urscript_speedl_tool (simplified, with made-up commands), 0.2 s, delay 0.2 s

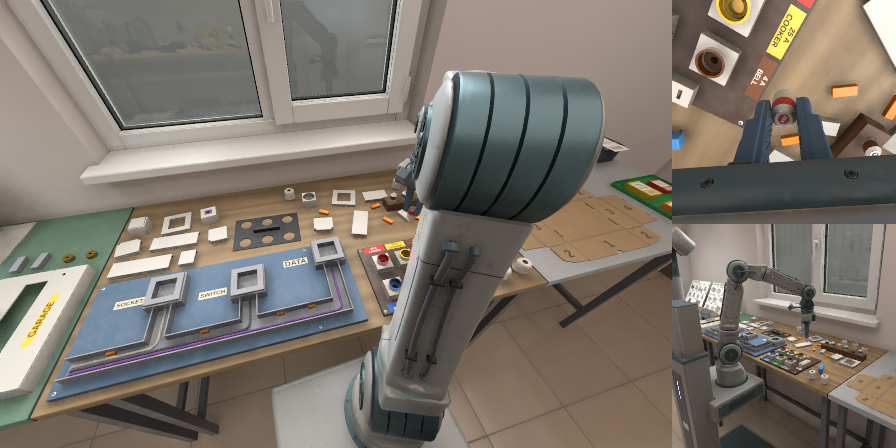R 202 427 491, 1 100 0, -76 0 65, 19. Base. Camera 550, 0 70 71, 100 0 0

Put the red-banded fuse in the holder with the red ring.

speedl(in_tool([0.215, -0.010, 0.021, 0.00, 0.00, 0.00]), a=5)
rq_move(255)
set_base([0.000, 0.000, 0.00])
